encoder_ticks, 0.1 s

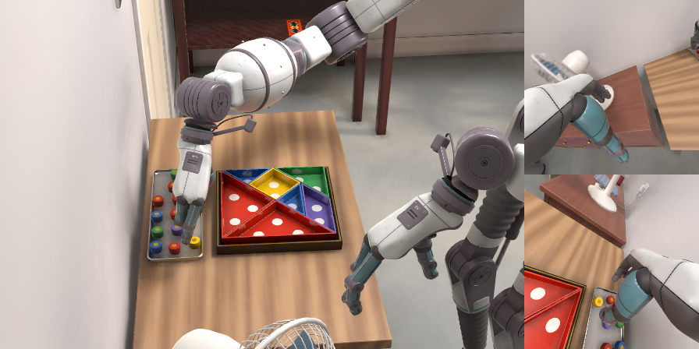R joints 46 27 -40 80 53 -63 -30, 767 -140 82, 9 -11 -99, 58 81 -4, 46, tips 22 13 153, 22 104 155, 8 54 93. L joints 34 61 -32 123 41 -75 45, 591 317 247, 0 0 -100, -100 0 0, 119, tips 21 13 152, 30 -130 154, 6 -130 154. Torso joints 568. Base. Camera 1117 1041 1132, -31 -73 -61, -91 40 -1
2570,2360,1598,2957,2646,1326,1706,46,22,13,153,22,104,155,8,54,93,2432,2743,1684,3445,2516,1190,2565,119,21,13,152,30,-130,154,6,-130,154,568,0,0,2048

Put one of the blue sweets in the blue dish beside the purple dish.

2573,2352,1607,2926,2638,1360,1699,33,22,22,153,22,94,155,9,54,93,2432,2743,1684,3445,2516,1190,2565,119,21,13,152,30,-130,154,6,-130,154,568,0,0,2048
